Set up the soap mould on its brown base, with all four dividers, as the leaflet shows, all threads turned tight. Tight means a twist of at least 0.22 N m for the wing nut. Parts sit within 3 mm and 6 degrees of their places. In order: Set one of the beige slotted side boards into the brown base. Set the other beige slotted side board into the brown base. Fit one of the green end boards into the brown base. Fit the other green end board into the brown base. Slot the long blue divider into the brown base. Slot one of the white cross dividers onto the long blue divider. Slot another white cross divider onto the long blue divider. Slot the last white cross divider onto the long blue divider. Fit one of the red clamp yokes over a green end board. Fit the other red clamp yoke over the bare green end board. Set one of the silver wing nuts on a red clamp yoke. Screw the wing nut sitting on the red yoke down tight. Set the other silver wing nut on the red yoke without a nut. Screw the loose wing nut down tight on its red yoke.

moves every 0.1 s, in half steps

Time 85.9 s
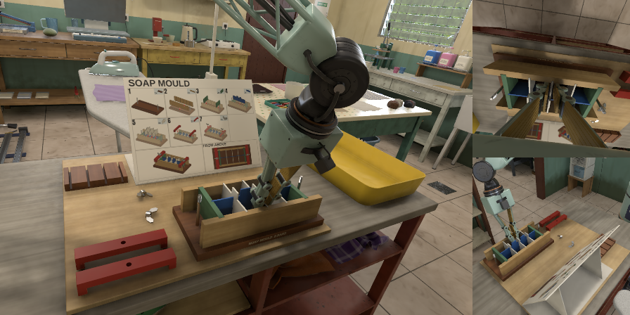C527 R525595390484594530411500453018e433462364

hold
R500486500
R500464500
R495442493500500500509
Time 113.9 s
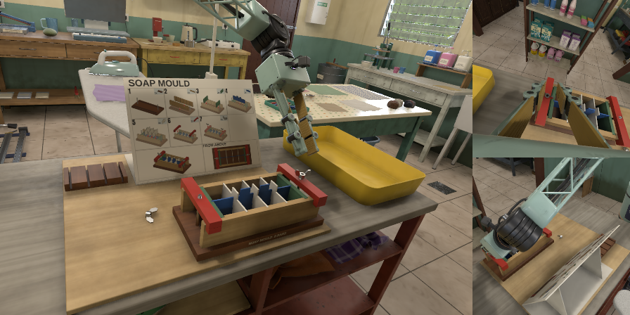C527 R550570418531570436419485444031e423471426

R503498492516472546500
R505506493518468546500
R503510494520464544496
R501508494524462541500
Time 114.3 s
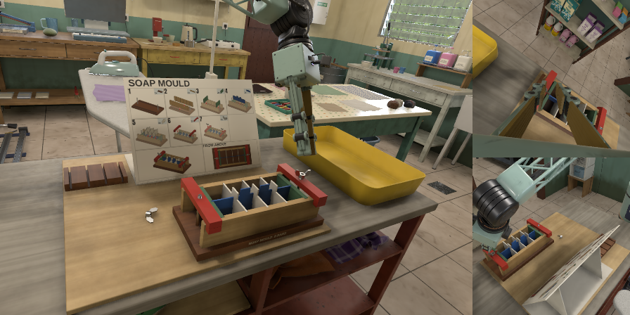C527 R551570417521584450440470426027e427471417

R503510494525460537500
R505512493527456535500
R503510496530452532496
R501510496532450528500
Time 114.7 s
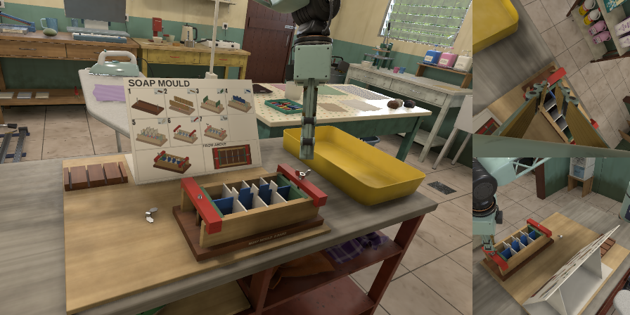C527 R552571416509596474480476405023e431473407

R501510496533450524500
R503512496535448520500
R505518493532456516497
R505530491524472511500
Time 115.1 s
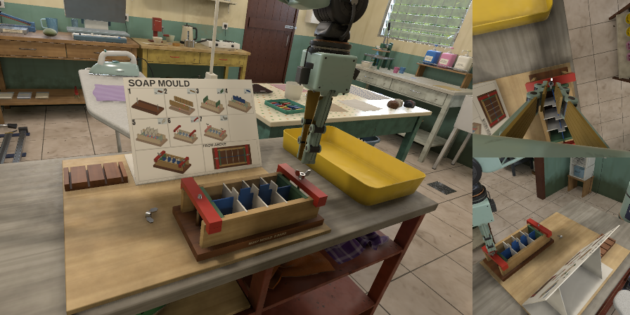C527 R552574415502600496515496401020e436475395

R503534494513486506500
hold
hold
hold
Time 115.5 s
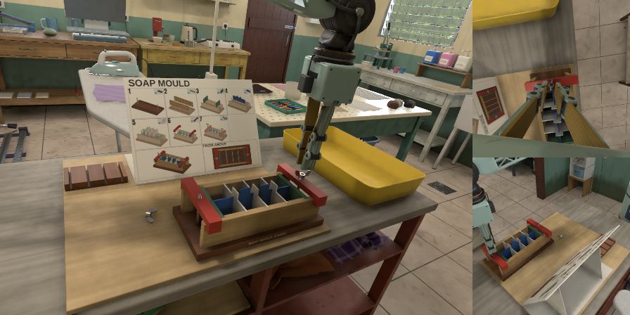C527 R552577415500600500519500402020e438479392

hold
hold
R500510500
R500522500
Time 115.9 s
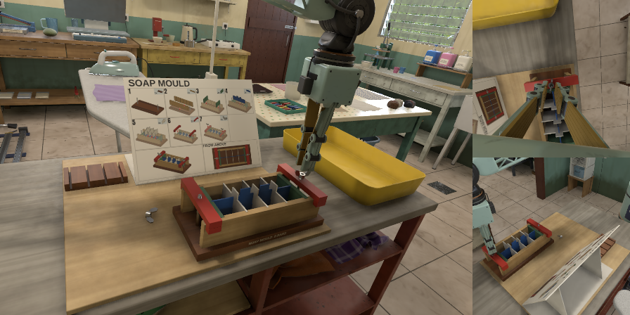C527 R552579415500600500519500402020e438479392

R500526500
R500522500500500500480
R500512500
hold
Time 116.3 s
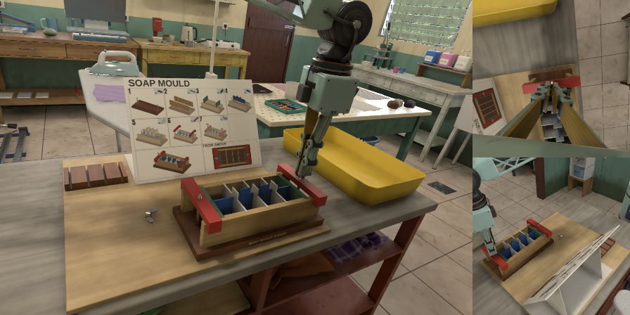C527 R553583415500600500519500402004e438480392

hold
hold
hold
R500498500500502500500
R500500500500516500500
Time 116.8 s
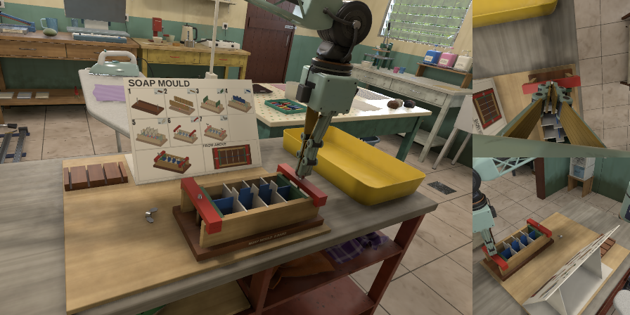C527 R553583415500600500519500402003e438480392

R500500500500534500500
R500500500502552500500
R500500500500566500500
R500500500500572500500
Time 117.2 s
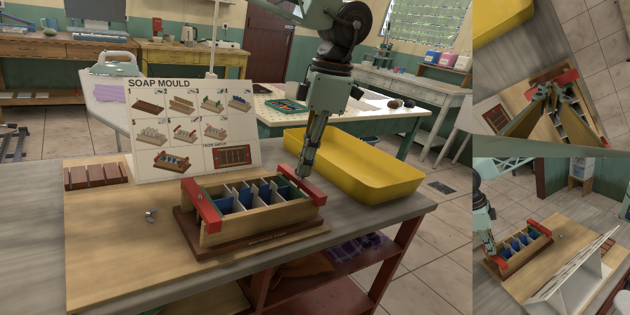C527 R553583415500600500482500402003e438480392

R500500500500572500500
R500500500500572500500
R500500502500572500500
R500500502500572500500
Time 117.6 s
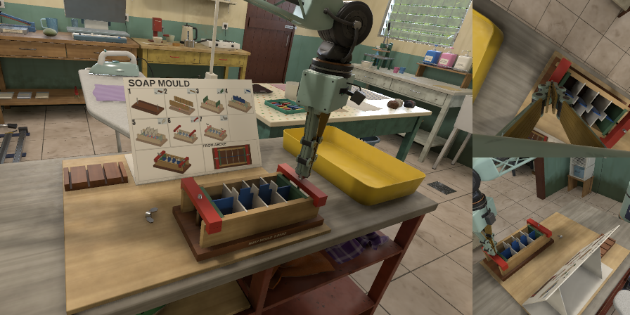C527 R553583415500600500439500421003e438481392

R500500502500572500500
R500500502500572500500
R500500502500572498500
R500500502500572498500
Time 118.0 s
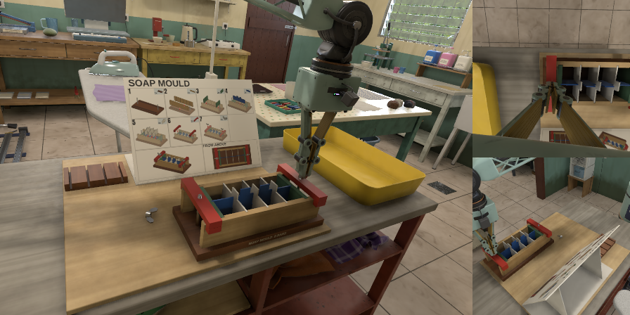C527 R552583415500600500404500471003e438480392

R500500502500572500500
R500500502500572500500
R500500502500572500500
R500500502500572500500
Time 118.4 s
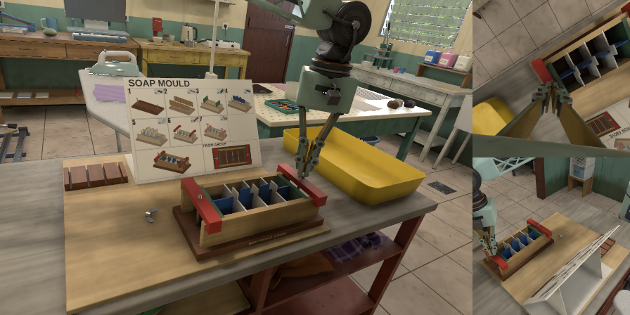C527 R552583415500600500403500525003e438480392

R500500502500570500500
R500500502500560500500
R502500502500544500510
R502500502500524500507
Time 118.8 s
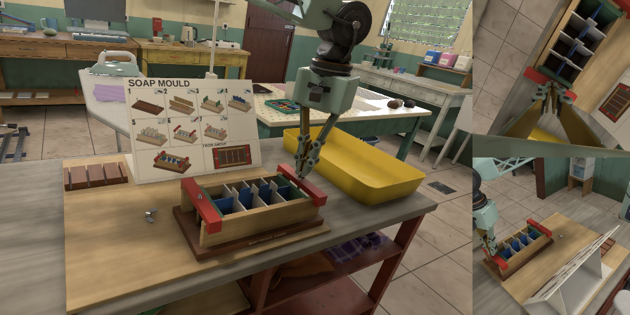C527 R552583415500600500424500565003e438480392

hold
hold
R500498500
R500486500
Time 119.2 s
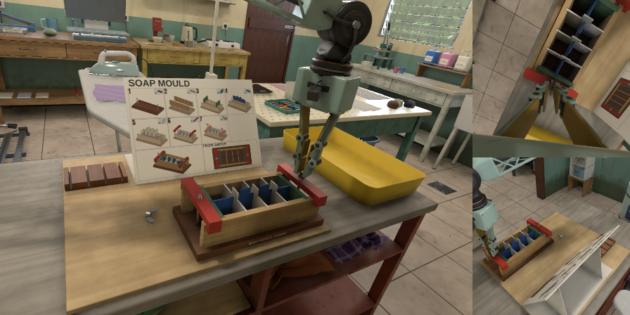C527 R553583415500600500426500567013e438480392

R500472498
R503474494
R508486485500500500487
R517500476
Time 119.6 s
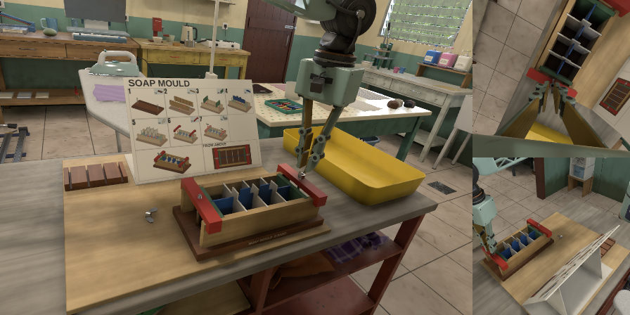C527 R553578414500600500426500567013e438480391

R518506471
R516522480
R507530491
R502522498
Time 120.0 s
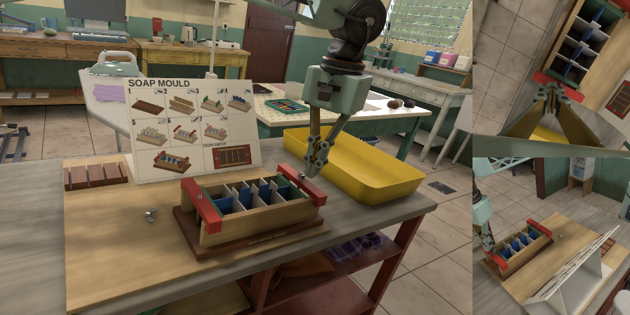C527 R556582409500600500426500567000e441486389

R500508498
hold
hold
R487500496
